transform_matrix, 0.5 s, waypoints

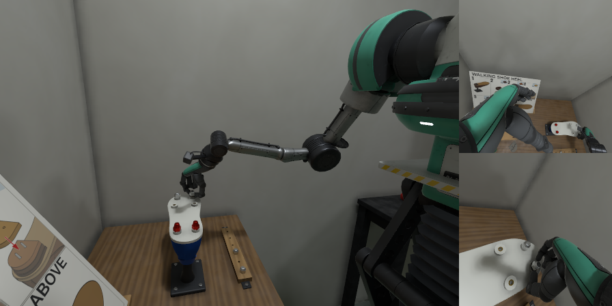R 469 -441 169, -2 0 -100, 60 -80 -1, 13, tips 17 27 106, 17 66 107, 7 44 70, -10 41 61, -22 40 55. L 498 30 646, -4 -73 -68, -93 -22 29, 96, tips 15 12 123, 21 -106 124, 4 -106 125, -13 -107 122, -28 -104 102. Base. Camera 514 262 494, -23 -94 -24, -97 23 2
right matrix: 0.796 0.605 -0.015 0.469 0.605 -0.796 -0.003 -0.441 -0.014 -0.007 -1.000 0.169; gripper: 0.013; thumb: 0.017 0.027 0.106; index: 0.017 0.066 0.107; middle: 0.007 0.044 0.070; ring: -0.010 0.041 0.061; little: -0.022 0.040 0.055
left matrix: 0.367 -0.930 -0.037 0.498 -0.642 -0.224 -0.733 0.030 0.673 0.293 -0.679 0.646; gripper: 0.096; thumb: 0.015 0.012 0.123; index: 0.021 -0.106 0.124; middle: 0.004 -0.106 0.125; ring: -0.013 -0.107 0.122; little: -0.028 -0.104 0.102
base: 0.000 0.000 0.000

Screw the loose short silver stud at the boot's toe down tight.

right matrix: 0.397 0.918 -0.005 0.470 0.918 -0.397 0.002 -0.443 0.000 -0.005 -1.000 0.171; gripper: 0.006; thumb: 0.018 0.032 0.106; index: 0.018 0.062 0.107; middle: 0.006 0.044 0.074; ring: -0.010 0.041 0.066; little: -0.021 0.039 0.060
left matrix: 0.369 -0.929 -0.037 0.498 -0.643 -0.227 -0.732 0.031 0.671 0.294 -0.681 0.645
